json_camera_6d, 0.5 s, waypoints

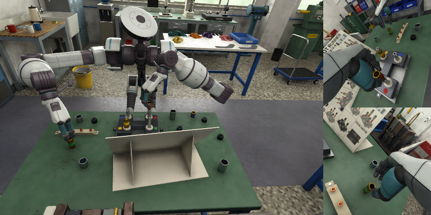R -439 116 844, -6 81 59, 56 51 -65, 36, tips 21 30 153, 34 86 155, 9 86 154. L -66 -29 987, -6 81 58, 59 -44 67, 19, tips 21 -39 152, 34 -79 154, 9 -78 153. Base. Camera 717, 6 -81 -58
{"right": {"position": [-0.439, 0.116, 0.844], "rotation": [0.829, -0.286, 0.480, 0.556, 0.514, -0.654], "gripper": 0.036, "thumb": [0.021, 0.030, 0.153], "index": [0.034, 0.086, 0.155], "middle": [0.009, 0.086, 0.154]}, "left": {"position": [-0.066, -0.029, 0.987], "rotation": [-0.805, -0.384, 0.452, 0.591, -0.443, 0.674], "gripper": 0.019, "thumb": [0.021, -0.039, 0.152], "index": [0.034, -0.079, 0.154], "middle": [0.009, -0.078, 0.153]}, "base": [0.000, 0.000, 0.000]}

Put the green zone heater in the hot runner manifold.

{"right": {"position": [-0.441, 0.146, 0.866], "rotation": [0.829, -0.286, 0.480, 0.556, 0.514, -0.653], "gripper": 0.036, "thumb": [0.021, 0.030, 0.153], "index": [0.034, 0.086, 0.155], "middle": [0.009, 0.086, 0.154]}, "left": {"position": [-0.066, -0.005, 1.007], "rotation": [-0.810, -0.380, 0.447, 0.584, -0.446, 0.678], "gripper": 0.004, "thumb": [0.023, -0.051, 0.149], "index": [0.032, -0.071, 0.152], "middle": [0.009, -0.073, 0.151]}, "base": [0.000, 0.000, 0.000]}
